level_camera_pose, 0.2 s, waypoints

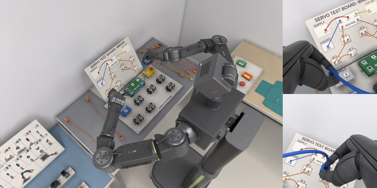R 2 931 843, -56 83 -7, -67 -40 62, 3, tips 12 26 104, 14 46 106, 6 38 53, -8 36 47, -18 35 43. L -149 1024 665, 27 91 32, 71 3 -70, 2, tips 12 -28 105, 13 -48 106, 5 -38 53, -9 -36 47, -18 -35 43. Base. Camera 2067, -1 84 55, 100 2 0
R501733461444583493433460562003t500500500i500500500m500500500r500500500l500500500 L463756416527591532571503430002t500500500i500500500m500500500r500500500l500500500 B500500500

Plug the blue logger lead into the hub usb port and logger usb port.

R497717457438578500437449558000t502520493i504481491m500499500r500499500 L461747414530591530567502426000t503480492i504520491
